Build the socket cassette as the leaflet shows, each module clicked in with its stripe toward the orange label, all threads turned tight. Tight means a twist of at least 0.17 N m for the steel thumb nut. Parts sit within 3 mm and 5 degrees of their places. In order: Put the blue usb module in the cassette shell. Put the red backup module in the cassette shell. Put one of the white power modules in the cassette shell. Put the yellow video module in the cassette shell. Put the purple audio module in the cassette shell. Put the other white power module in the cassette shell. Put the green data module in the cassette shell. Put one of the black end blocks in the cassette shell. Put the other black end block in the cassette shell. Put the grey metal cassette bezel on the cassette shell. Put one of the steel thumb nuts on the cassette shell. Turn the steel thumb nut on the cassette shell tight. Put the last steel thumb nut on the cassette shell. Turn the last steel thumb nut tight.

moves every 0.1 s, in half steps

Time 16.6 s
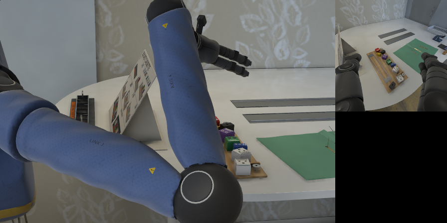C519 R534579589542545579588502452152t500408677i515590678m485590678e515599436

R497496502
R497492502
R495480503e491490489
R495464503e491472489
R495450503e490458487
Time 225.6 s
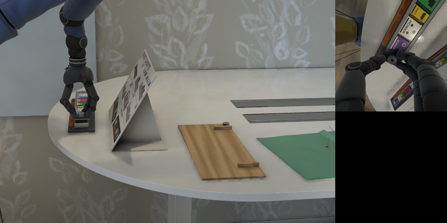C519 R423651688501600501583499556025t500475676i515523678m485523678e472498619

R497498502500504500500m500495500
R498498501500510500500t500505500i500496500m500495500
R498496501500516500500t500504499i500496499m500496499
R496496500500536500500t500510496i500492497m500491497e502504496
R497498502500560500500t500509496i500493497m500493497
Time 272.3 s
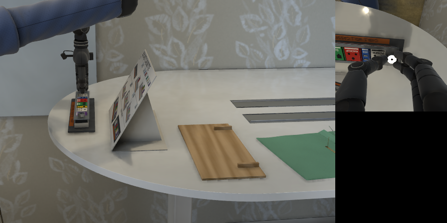C519 R413651767500600501493499600014t500480676i515516677m485516677e460545672

R498498501500582500500i500495498e497486499
R497498499500572500500e488456503
R497496499500544500500e486456504
R498498501500516500500t500510497i500494498m500496499
Rt500508497i500495498
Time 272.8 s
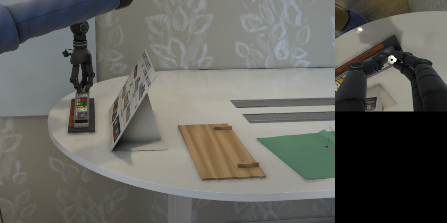C519 R412651767501600501543499590014t500480676i515516677m485516677e458538672

Rt500510497i500494498
Rt500509497i500495498
R497496499500496500500t500504499i500498499m500499499e499490498
R497494499500488500500t500499500i500501500m500501500e495478499
R500492500500466500500t500498500i500502500m500502500e486454499
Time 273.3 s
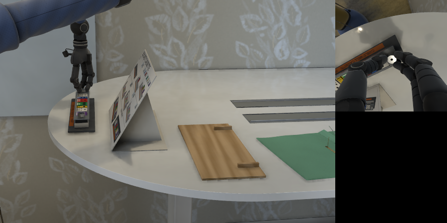C519 R412650767500600501539499592015t500479677i515517677m485516677e457536672

R500492500500444500500t500497500i500503500m500503500e491464496
R499494498500422500500t500496500i500504500m500504500e495476496
R499498498500406500500m500504500
R501496497500400500500t500499500i500504500m500504500
R501496497500398500500m500503500e484462500
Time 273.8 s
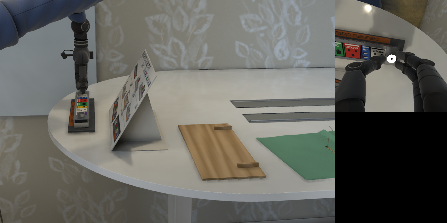C519 R413650768500600501468499595024t500474677i515521678m485521677e454526672

R499498498501398502500m500503501
R498498501501398502500i500502501e474456504
R498498501500398500500
R498496501500396500500
R498498501500394500500e467460508
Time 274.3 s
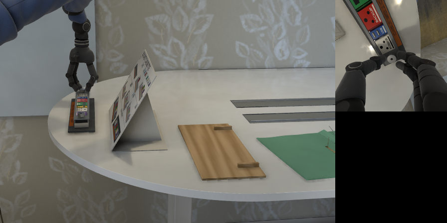C519 R413650768499600500404499529027t500475677i515524678m485524678e446515674

R498498501503394501500
R498498501501396502500e460456510
R500498500500404500500
R497496499500410500500e470476509
R497498499500414500500e499504503
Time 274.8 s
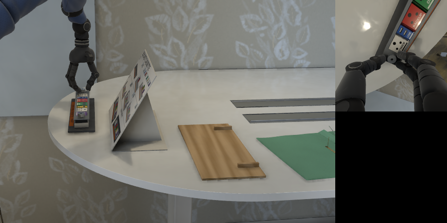C519 R413650768499600498419498441027t500475677i515524678m485524678e436504677

R497498499503416501500e505510501
R497498499503414501500e505508501
R496496498500414500500e504508502
R496496498500414500500e500506504
R496498498500414500500e504510502
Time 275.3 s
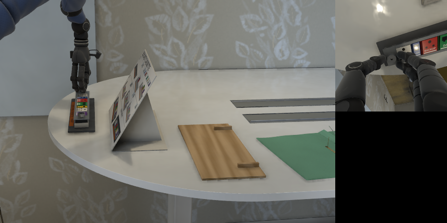C519 R413649768500600498486498401027t500475677i515524678m485524678e436505677

R496498498500416500500e501504502
R497498499500416500500e503506501
R497498499502414499500e503506501
R496498498500414500500e506508499
R498496497500414500500e498498501
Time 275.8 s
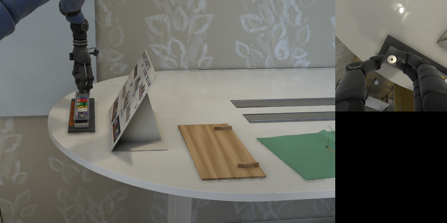C519 R412650768501600499561498420027t500475677i515524678m485524678e437506677

R498498497500414500500e502500499
R496498498500414500500e497496499
R495498496501414502500e505502497
R498498497501414502500e499496498
R500500496500414500500e500500500
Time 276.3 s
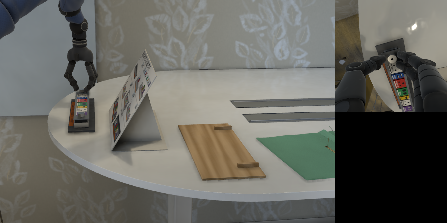C519 R412650768501600500599499488027t500475677i515524678m485524678e436504677

R498500497500422500500e503504501
R496500498500432500500e506506499
R499500498500456500500
R499498498500482500500
hold
